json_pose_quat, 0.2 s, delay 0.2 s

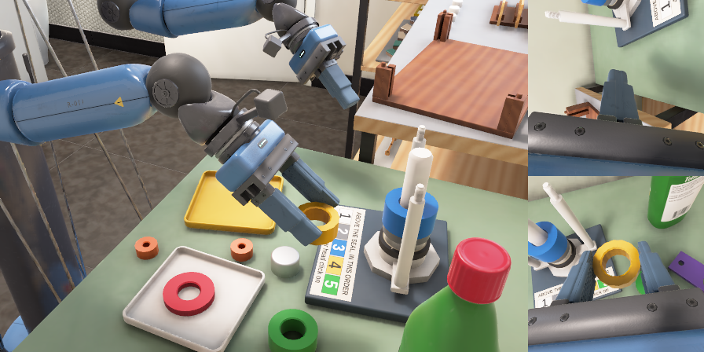R 569 -222 1021, 78 -13 -61, -16 -99 -1, 53. L 558 102 1016, 69 -45 -56, -47 31 -83, 0. Base. Camera 643 -693 1418, -23 78 -58, 96 28 -1
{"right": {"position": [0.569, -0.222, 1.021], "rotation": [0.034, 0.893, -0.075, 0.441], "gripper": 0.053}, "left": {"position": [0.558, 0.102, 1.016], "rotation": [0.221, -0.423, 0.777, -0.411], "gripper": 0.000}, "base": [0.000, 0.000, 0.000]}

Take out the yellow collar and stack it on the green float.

{"right": {"position": [0.534, -0.259, 0.943], "rotation": [0.056, 0.888, -0.114, 0.442], "gripper": 0.043}, "left": {"position": [0.555, 0.108, 1.020], "rotation": [0.223, -0.424, 0.775, -0.412]}}
